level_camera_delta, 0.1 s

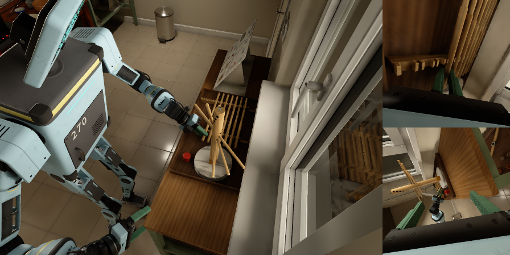R -171 857 267, 63 37 68, -25 93 -28, 110. L 58 961 722, 73 64 -23, 61 -77 -19, 11. Base. Camera 1815, -1 78 62, 100 1 0

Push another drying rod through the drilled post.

L500497500500500500489 B500500500
